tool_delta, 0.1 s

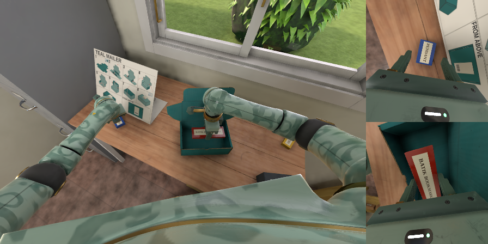R 111 553 316, 0 100 -1, -3 1 100, 54. L -359 603 431, -30 87 40, 81 1 59, 76. Base. Head -10 56. Camera 672, 0 83 55, 100 0 0

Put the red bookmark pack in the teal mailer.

R503500513500500500498 L500499511499501501500 B500500500
